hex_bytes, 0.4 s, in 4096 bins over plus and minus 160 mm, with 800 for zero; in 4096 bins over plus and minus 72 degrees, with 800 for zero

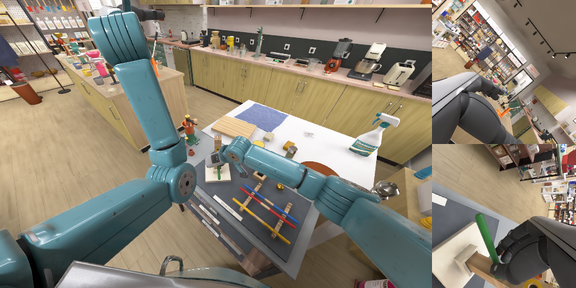R 7 521 421, 17 79 60, -97 24 -4, 12, tips 16 33 124, 24 60 126, 6 59 125. L -196 16 496, 27 -5 96, 96 0 -27, 96, tips 15 12 123, 21 -106 124, 4 -106 125. Base. Camera 672, 0 69 72, 100 0 0

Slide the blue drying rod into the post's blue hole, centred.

89673456584C884907CB08008008008008047F380080D800800800800800800800000800800800800800800800800800800800800
